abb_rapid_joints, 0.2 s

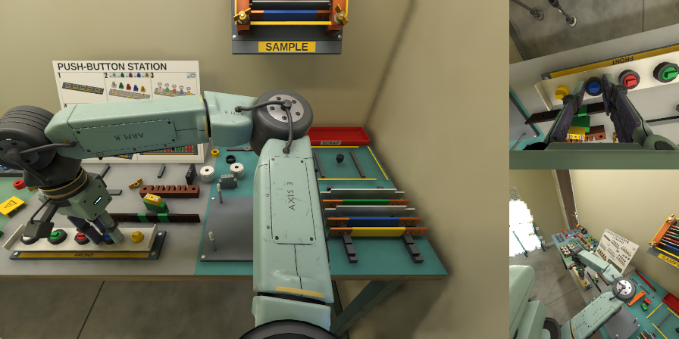R joints -14 106 -80 113 -71 93 -61, 350 417 56, -1 0 -100, -17 99 0, 30. Torso joints 569. Base. Camera 232 31 483, 67 27 -69, 38 -93 0
MoveAbsJ [-14.0,106.0,-79.7,113.1,-71.0,92.7,-60.5], vmax, fine, tool0;
g_MoveTo 29.7;
Set_torso [568.6];
Set_base [0.0,0.0,0.0];

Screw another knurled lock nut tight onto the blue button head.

MoveAbsJ [-13.5,109.3,-81.9,113.1,-68.8,89.5,-32.5], vmax, fine, tool0;
g_MoveTo 20.2;
Set_base [0.0,0.2,0.0];
